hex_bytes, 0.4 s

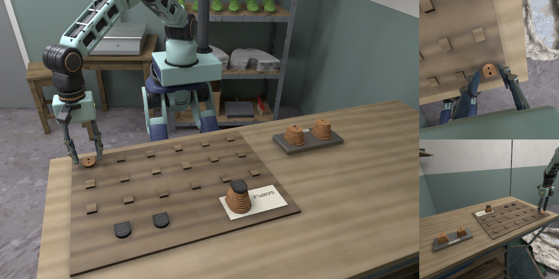R -342 537 706, 0 100 -1, -94 0 -33, 53. Base. Camera 1407, 1 56 83, 100 -2 0

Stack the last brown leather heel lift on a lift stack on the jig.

8037FC8818008008009E5800800800
